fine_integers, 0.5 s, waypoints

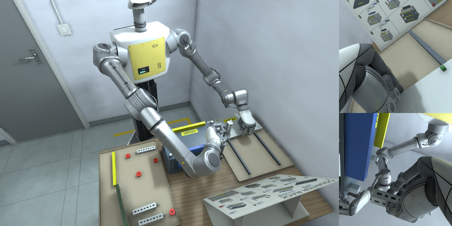R 688 106 235, 5 95 -30, -99 9 11, 14, tips 17 40 134, 28 70 138, 7 72 138, -11 44 71. L 652 334 32, 20 -5 -98, -95 24 -21, 0, tips 22 -47 87, 19 -50 134, 7 -47 81, -11 -43 72. Base. Camera 1001 -354 871, -62 34 -71, 50 87 -2
68842,10627,23518,-13118,15603,10909,1450,1683,4013,13417,2755,6996,13844,654,7171,13816,-1053,4371,7091,65155,33432,3169,-18456,23663,-2445,0,2242,-4730,8682,1927,-5004,13398,669,-4681,8056,-1113,-4310,7163,0,0,0

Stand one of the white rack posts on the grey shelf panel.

68834,10657,23633,-13117,15607,10913,17,2083,6000,12691,2508,5697,13521,663,6436,13556,-1065,4382,7136,65167,33454,3254,-18462,23665,-2457,0,2219,-4756,8681,1906,-5129,13447,670,-4681,8049,-1111,-4311,7154,0,-5,-4
